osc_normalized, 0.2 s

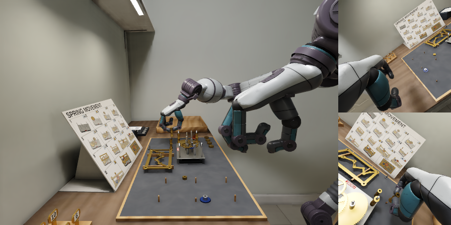R 817 -194 84, 0 0 -100, 99 10 0, 1, tips 24 41 133, 27 71 136, 9 54 84. L 637 473 211, 0 0 -100, -100 8 0, 19, tips 24 -31 133, 25 -85 135, 9 -55 93. Base. Camera 794 851 357, 3 -99 -16, -100 -2 -3

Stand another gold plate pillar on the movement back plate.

[-0.043, 0.090, 0.242, 0.002, 0.000, 0.073, 0.99, 0.000, -0.008, 0.001, 0.000, 0.009, 0.002, 0.000, -0.001, -0.007, 0.000, 0.000, 0.000, 0.000, 0.000, 0.000, 0.68, 0.000, 0.000, 0.000, 0.000, 0.000, 0.000, 0.000, 0.000, 0.000, 0.000, 0.000, 0.000]
